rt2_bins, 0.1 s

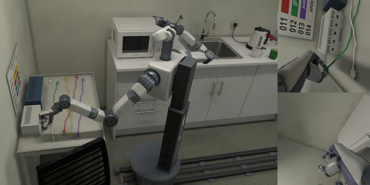R 341 -406 573, 62 69 37, 77 -63 -12, 14, tips 15 26 125, 16 67 125, 6 44 75, -10 40 66, -21 39 59. L 531 689 106, -11 54 -83, -98 -19 0, 2, tips 15 -33 124, 16 -57 125, 6 -45 63, -10 -43 56, -22 -42 51. Base. Camera -519 1539 1303, 36 -74 -57, -87 -49 8

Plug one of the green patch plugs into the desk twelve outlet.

0 128 128 128 128 128 128 217 128 128 128 128 128 128 128 128 128 128 128 128 128 128 128 132 119 130 128 129 114 254 128 128 128 128 128 128 128 128 128 128 128 128 128 128 128 128 128 128
